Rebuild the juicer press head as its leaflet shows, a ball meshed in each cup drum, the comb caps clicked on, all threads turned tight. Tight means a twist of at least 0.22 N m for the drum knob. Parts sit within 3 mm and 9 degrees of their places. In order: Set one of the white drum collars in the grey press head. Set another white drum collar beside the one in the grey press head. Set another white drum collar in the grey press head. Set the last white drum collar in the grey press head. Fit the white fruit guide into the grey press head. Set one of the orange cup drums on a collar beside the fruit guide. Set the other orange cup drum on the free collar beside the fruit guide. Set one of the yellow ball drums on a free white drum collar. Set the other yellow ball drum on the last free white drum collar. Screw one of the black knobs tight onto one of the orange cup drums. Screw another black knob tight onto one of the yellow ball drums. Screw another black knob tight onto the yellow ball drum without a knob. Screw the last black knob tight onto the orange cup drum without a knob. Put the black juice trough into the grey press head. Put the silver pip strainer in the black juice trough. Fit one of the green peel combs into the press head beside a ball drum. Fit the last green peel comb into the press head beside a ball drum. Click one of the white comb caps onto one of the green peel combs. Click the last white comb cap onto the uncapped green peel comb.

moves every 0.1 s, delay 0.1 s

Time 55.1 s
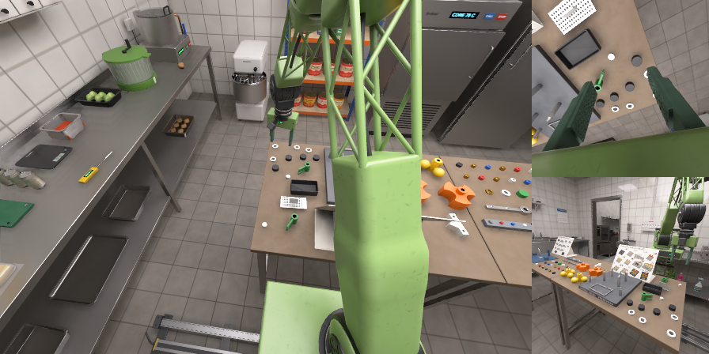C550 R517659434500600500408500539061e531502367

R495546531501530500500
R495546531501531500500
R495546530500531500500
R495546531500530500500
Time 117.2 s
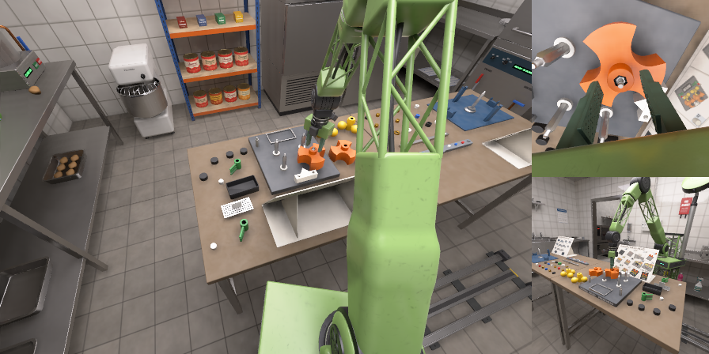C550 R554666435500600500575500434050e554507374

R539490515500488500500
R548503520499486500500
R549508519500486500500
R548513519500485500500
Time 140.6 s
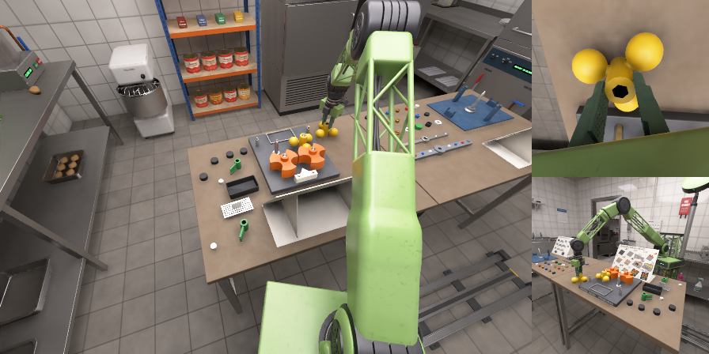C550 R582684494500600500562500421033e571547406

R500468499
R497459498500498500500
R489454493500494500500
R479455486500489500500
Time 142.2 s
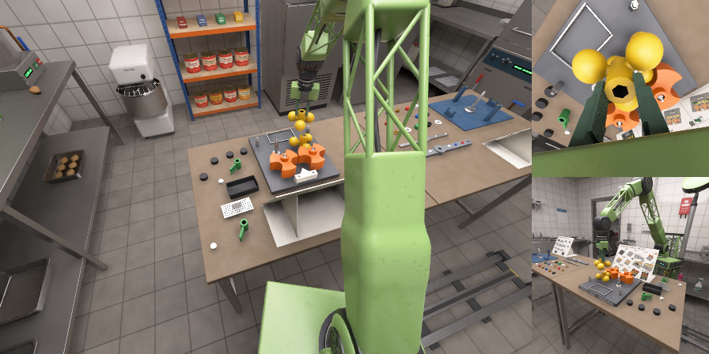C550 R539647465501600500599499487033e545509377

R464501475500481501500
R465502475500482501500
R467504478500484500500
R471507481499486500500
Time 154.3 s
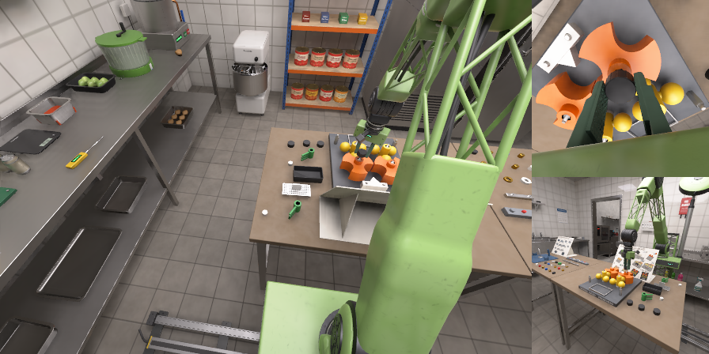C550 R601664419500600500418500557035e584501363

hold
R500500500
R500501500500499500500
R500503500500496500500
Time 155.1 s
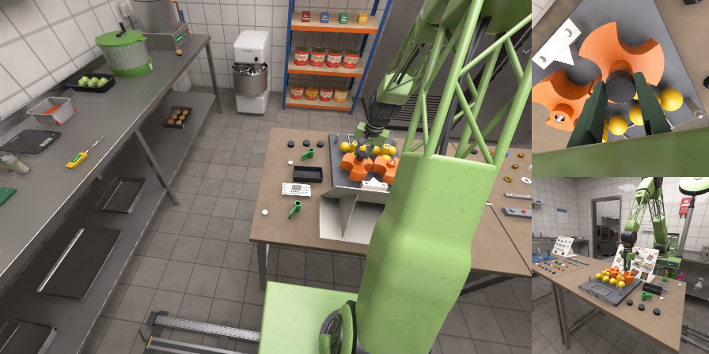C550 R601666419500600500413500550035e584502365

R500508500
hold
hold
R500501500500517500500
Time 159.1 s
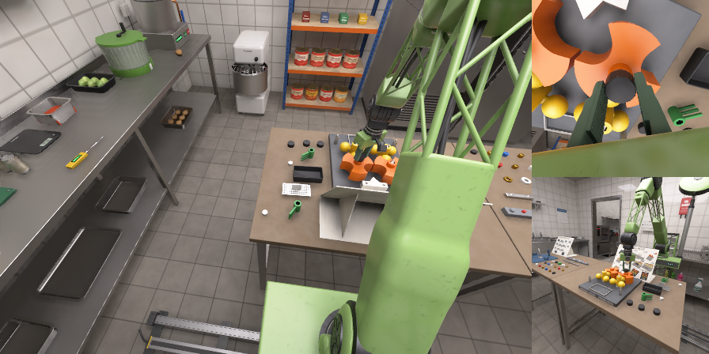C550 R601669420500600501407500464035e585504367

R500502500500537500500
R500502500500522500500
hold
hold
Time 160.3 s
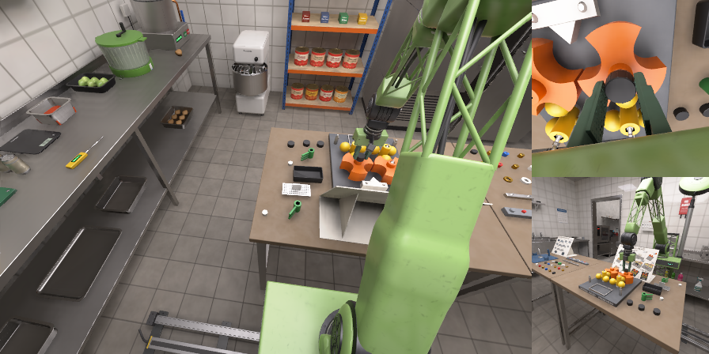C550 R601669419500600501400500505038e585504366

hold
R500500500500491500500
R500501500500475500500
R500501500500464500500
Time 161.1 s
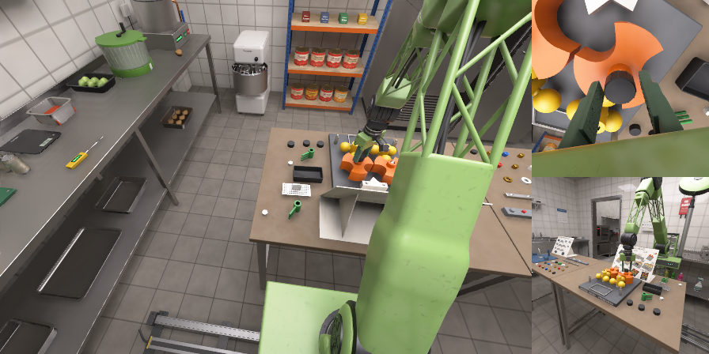C550 R601669419500600501420500440047e585504367

R500500500500459500500
R500500501500459500500
R500500501500459500500
R500500500500459500500
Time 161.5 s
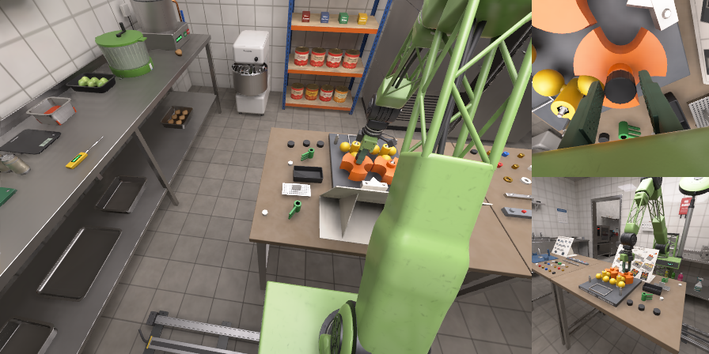C550 R601669420500600500468500405047e585504367

R500500499500459500500
R500500500500459500500
R500500500500459500500
R500500500500459500500
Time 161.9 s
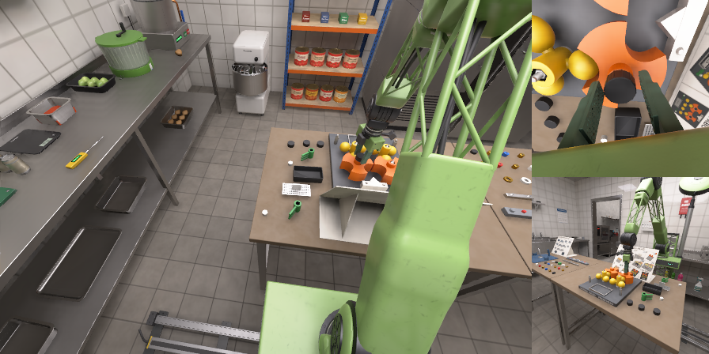C550 R601669420499600500528500404047e585504367

R500500500500459500500
R500500500500459500500
R500500500500459500500
R500500500500459500500
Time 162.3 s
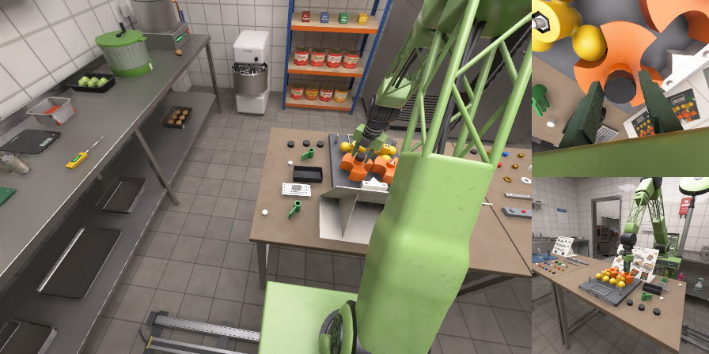C550 R601669420499600500578500438047e585504367

R500500500500459499500
R500500500500459499500
R500500500500459500500
R501500500500459500500
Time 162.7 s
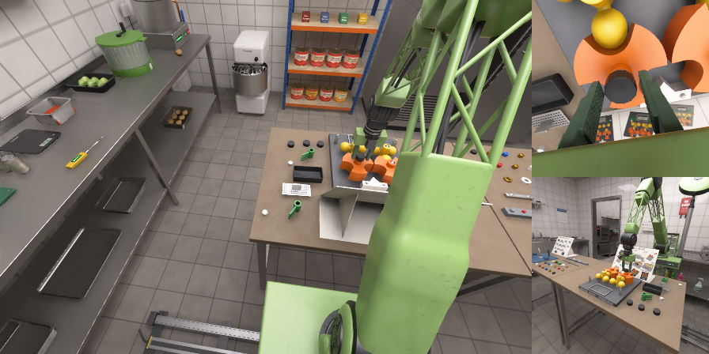C550 R601669420500600500600500494047e585504367

R501500500500459500500
R500500500500459500500
R500500500500459500500
R500500500500459500500
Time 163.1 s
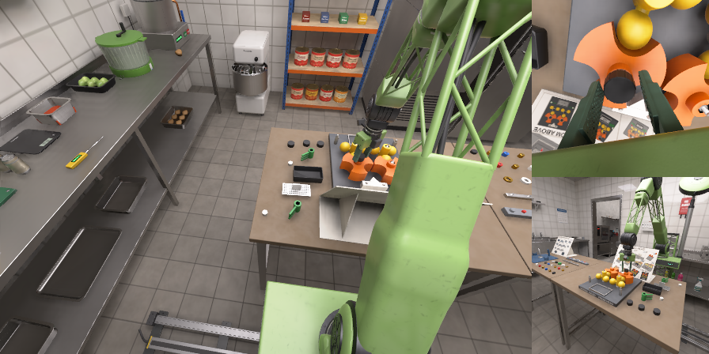C550 R601669420500600500585500552047e585504367

R500500500500459500500
R500500500500459500500
R500500500500459500500
R500500500500459500500
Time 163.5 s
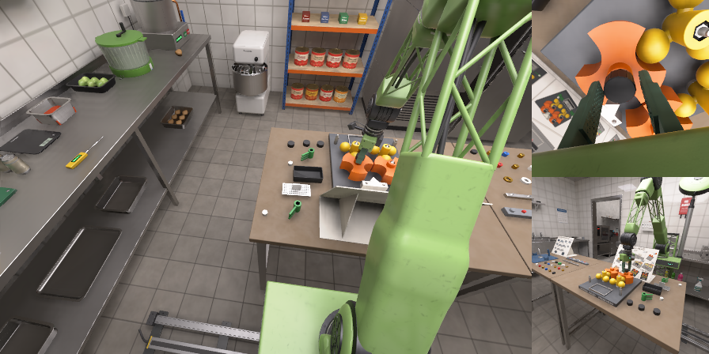C550 R601669420500600500540500592047e585504367

R500500501500460500500
R500500501500460500500
R500500500500459500500
R500500500500459500500
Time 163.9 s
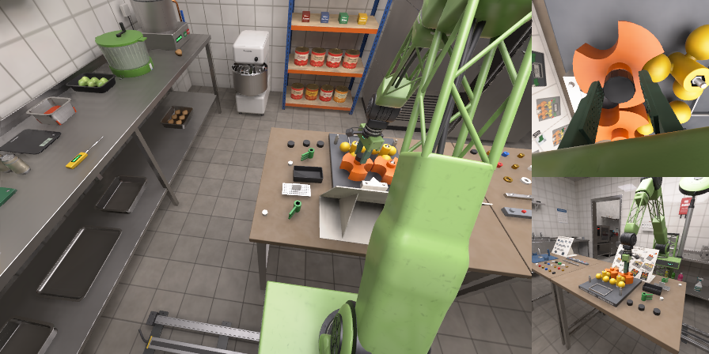C550 R601669420500600500481500598047e585504367

R500500500500459500500
R500500500500459500500
R500500500500459500500
R500500500500471500500
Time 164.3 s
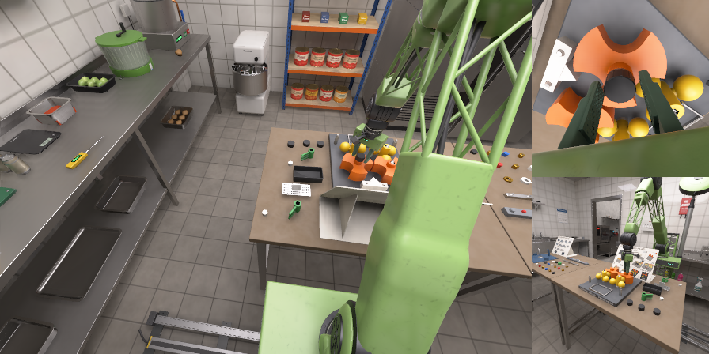C550 R601669420500600500428500570047e585504367

R500500500500488500500
hold
R500500500500500500500
R500501500500500500460
R500500500500500500460
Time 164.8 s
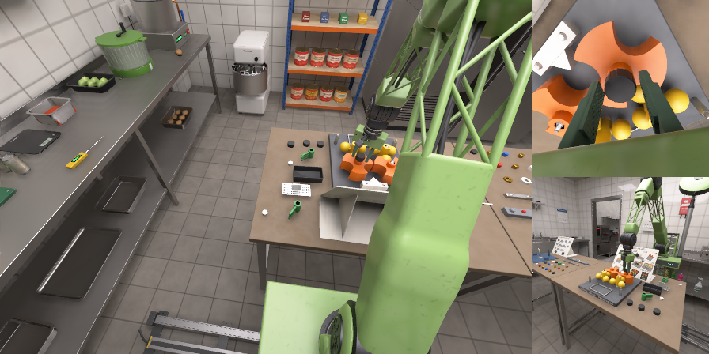C550 R601669420500600500417500555047e585504367

R500500500500500500460
R500500500500500500490
R500500500500501500490
R500500500500512500490
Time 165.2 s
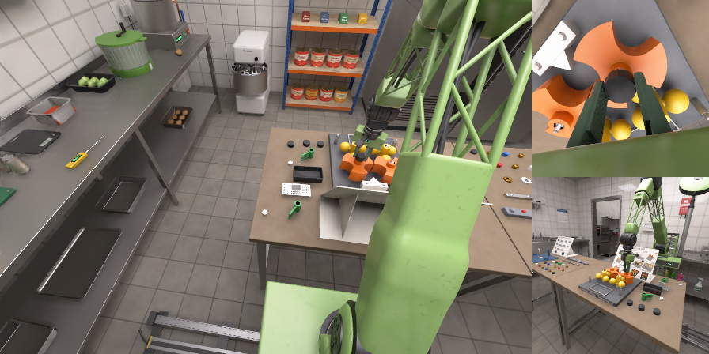C550 R601669420500600500416500555035e585504367

R500500500500528500500
R500500500500538500500
R500500500500541500500
R500500500500541500500
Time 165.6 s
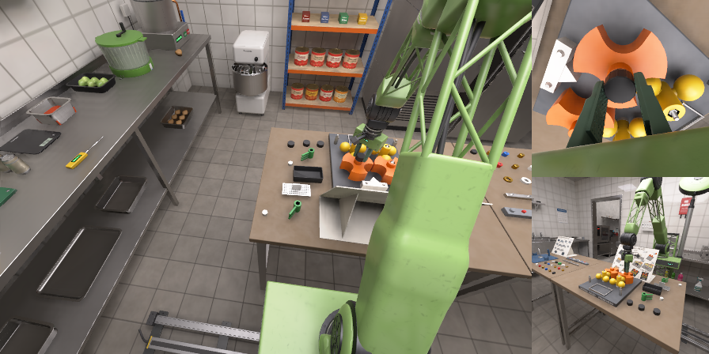C550 R601669420500600500434500575035e585504367

R500500500500541500500
R500500500500541500500
R499500501500542500500
R499500501500542500500
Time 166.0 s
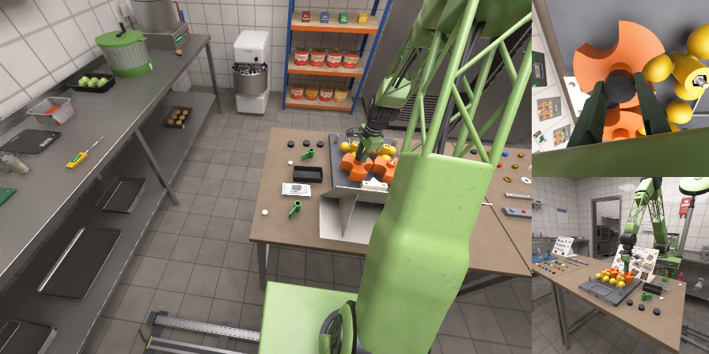C550 R601669420500600500497500600035e585504367

R500500501500541500500
R500500501500541500500
R500500501500541500500
R499500501500541500500
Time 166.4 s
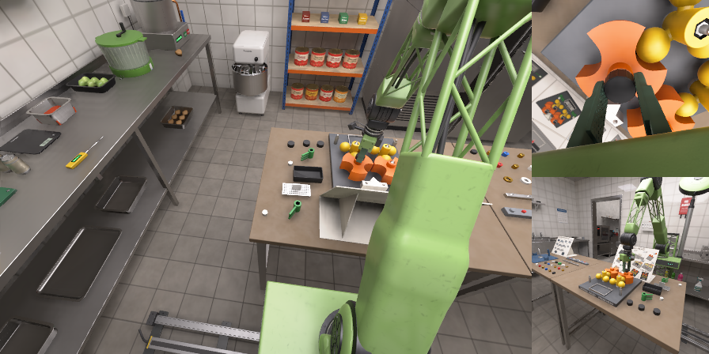C550 R601669419500600500555500584035e585504367

R500500502500541500500
R500500502500541500500
R500500502500541500500
R500500502500541500500
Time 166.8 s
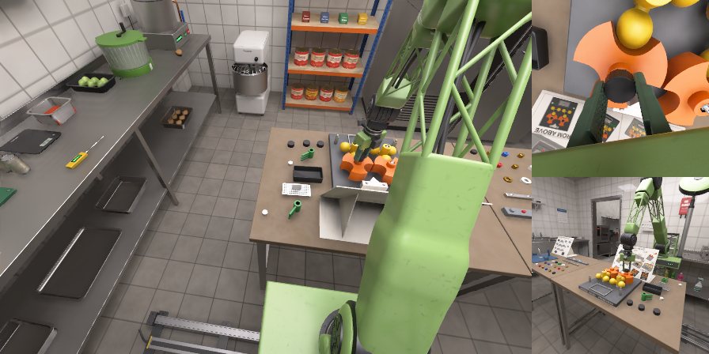C550 R601669419500600500593500537035e585504367

R500500502500541500500
R500500502500541500500
R500500502500541500500
R501500502500541500500
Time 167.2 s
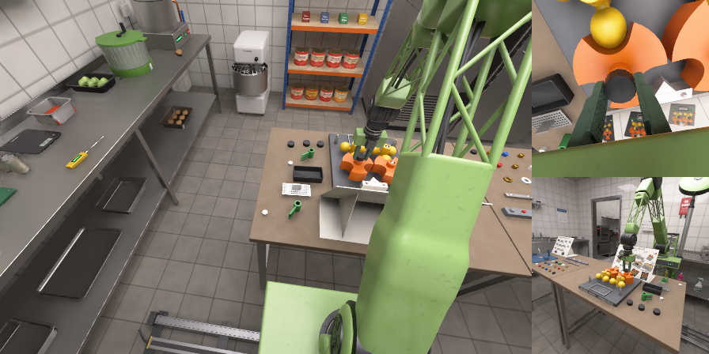C550 R601670419500600500597500477035e585504367

R501500502500541500500
R501500502500541500500
R501500502500541500500
R501500502500541500500
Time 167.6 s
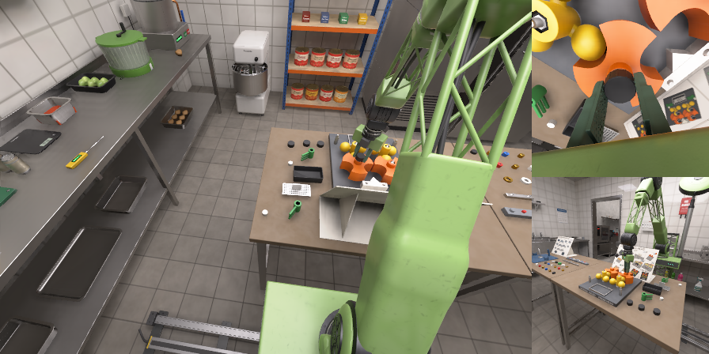C550 R601670419500600500572500431035e585504367

R501500502500542500500
R501500501500542500500
R502500501500541500500
R502500501500541500500
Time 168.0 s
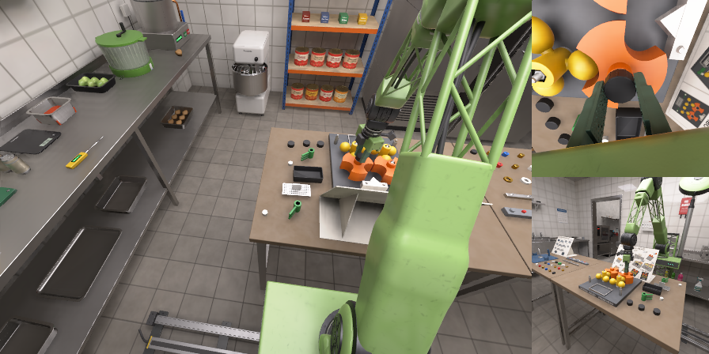C550 R600670420500600500512500401035e585504367

R502500501500541500500
R501500501500541500500
R501500500500541500500
R501500500500541500500
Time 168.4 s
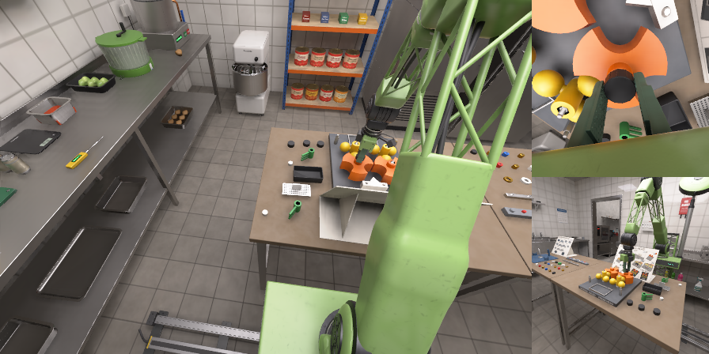C550 R600670420500600500453500412035e585504367

R502500500500541500500
R501500500500541500500
R501500500500541500500
R501500500500541500500
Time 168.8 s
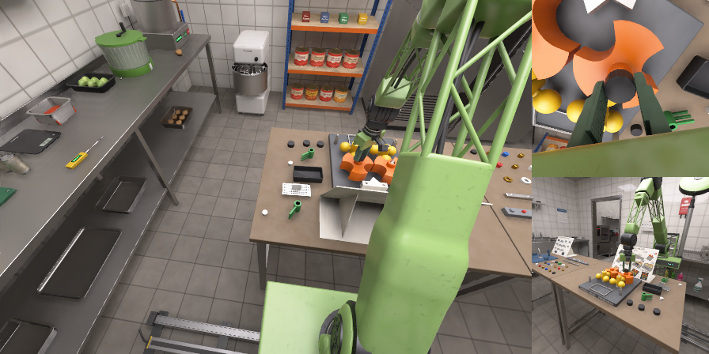C550 R601670420500600500411500455035e585504367

R501500500500539500500
R501500500500526500500
hold
R500500500500502500500
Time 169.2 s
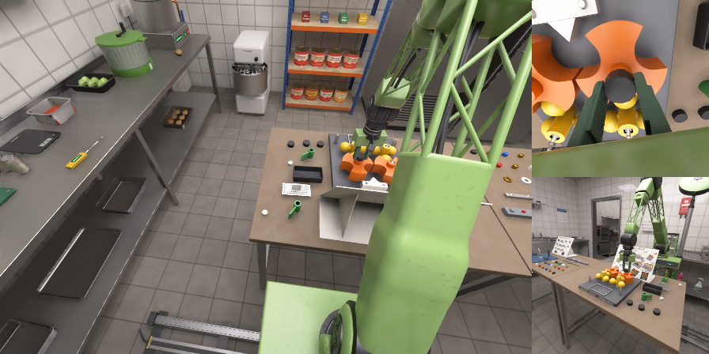C550 R601670420500600500400500505035e585505367

hold
hold
R501500500500500500512
hold
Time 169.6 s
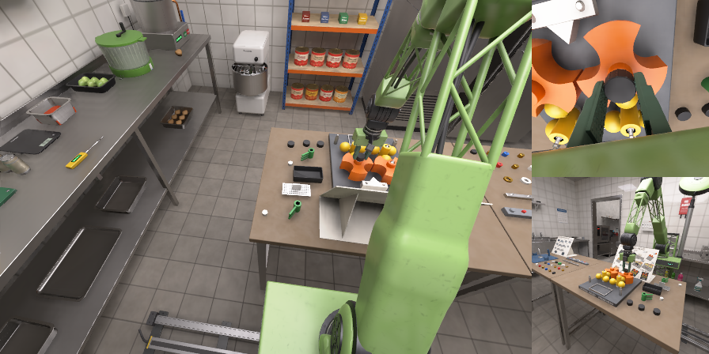C550 R601670420500600500400500507035e585505367

hold
hold
R499500500500498500500
R499500500500484500500
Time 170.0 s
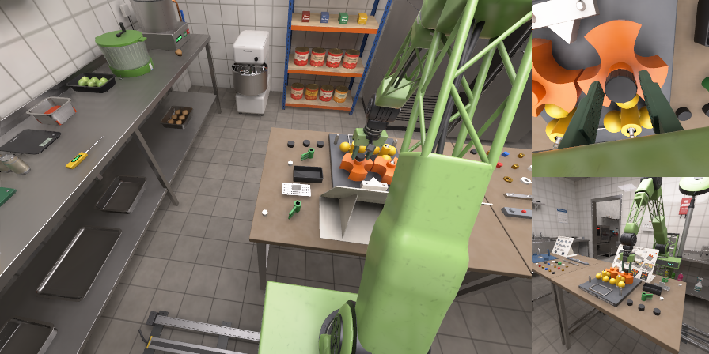C550 R601670420500600500400500507047e585505367

R500500500500469500500
R500500500500461500500
R500500500500459500500
R500500500500459500500
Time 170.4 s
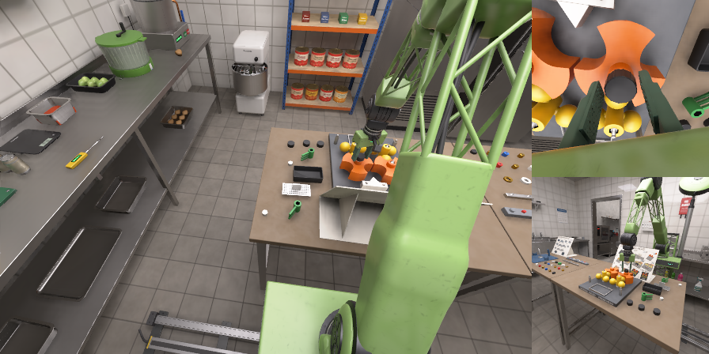C550 R601670420500600500405500469047e585505367

R500500500500459501500
R500500500500459501500
R500500500500459500500
R500500499500459500500
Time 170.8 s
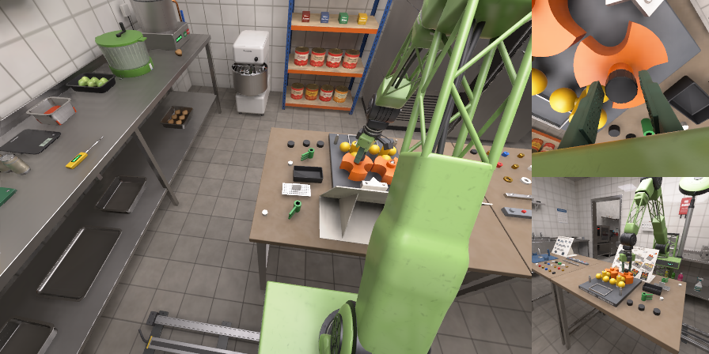C550 R601670420499600500440500420047e585505367

R500500500500459500500
R500500500500459500500
R500500500500459500500
R500500500500459500500
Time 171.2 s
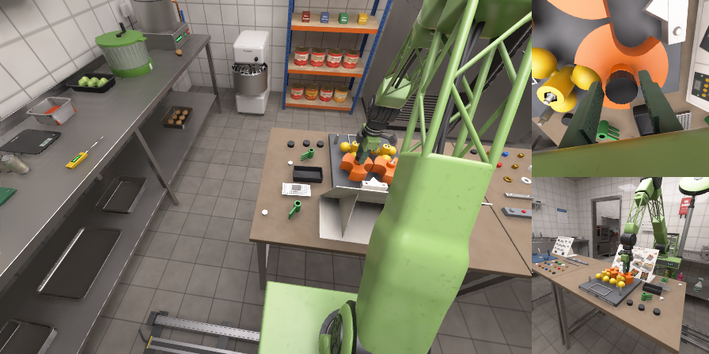C550 R601670420500600500496500400047e585505367

R500500500500459500500
R500500500500459500500
R500500500500459500500
R500500500500459500500
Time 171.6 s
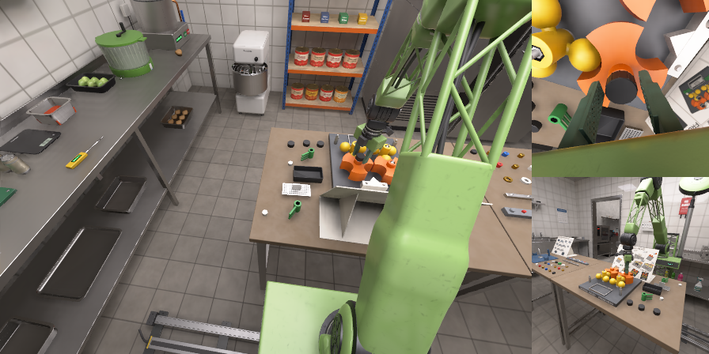C550 R601670420500600500554500416047e585505367

R500500500500459500500
R500500500500459500500
R500500500500459500500
R500500500500459500500
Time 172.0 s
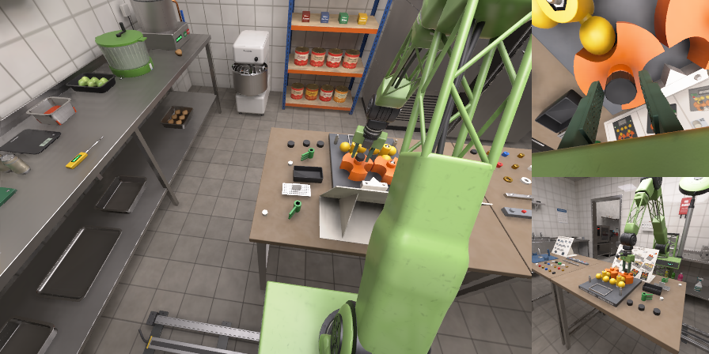C550 R601670420500600500593500462047e585505367

R500500500500459500500
R500500500500459500500
R500500500500460500500
R500500500500460500500
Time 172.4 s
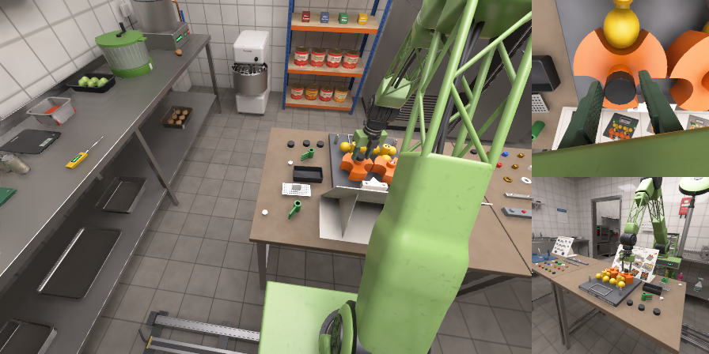C550 R601670420500600500598500522047e585505367

R500500500500459500500
R500500500500459500500
R500500500500459500500
R500500500500459500500
